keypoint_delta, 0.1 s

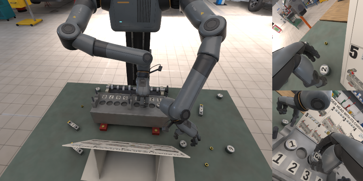R 37 557 492, -1 100 -2, -9 -2 -100, 28, tips 17 24 123, 25 68 124, 6 68 124, -14 43 56. L 229 646 316, 1 100 0, -93 1 36, 60, tips 17 -8 123, 27 -85 125, 6 -85 125, -13 -40 66. Base. Camera 704, -1 69 72, 100 2 0

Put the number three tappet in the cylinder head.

R500507500499500485502501515t501513497i499493498m500495498r500500500 L500499500t500500500i500500500m500500500r500500499 B500500500
